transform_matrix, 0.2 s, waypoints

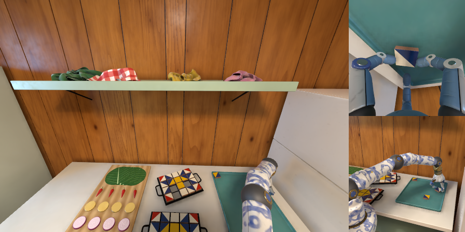R 656 -386 30, 21 -14 -97, 81 57 9, 43, tips 0 -34 136, 24 16 132, -21 12 130. Base. Camera 33 154 769, 93 3 -35, 4 -100 0
matrix: -0.542 0.814 0.209 0.656 0.806 0.573 -0.144 -0.386 -0.238 0.091 -0.967 0.030; gripper: 0.043; thumb: 0.000 -0.034 0.136; index: 0.024 0.016 0.132; middle: -0.021 0.012 0.130
base: 0.000 0.000 0.000

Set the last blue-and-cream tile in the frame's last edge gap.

matrix: -0.531 0.822 0.207 0.655 0.815 0.562 -0.142 -0.376 -0.233 0.093 -0.968 0.046; gripper: 0.024; thumb: 0.000 -0.026 0.132; index: 0.017 0.010 0.129; middle: -0.017 0.010 0.129
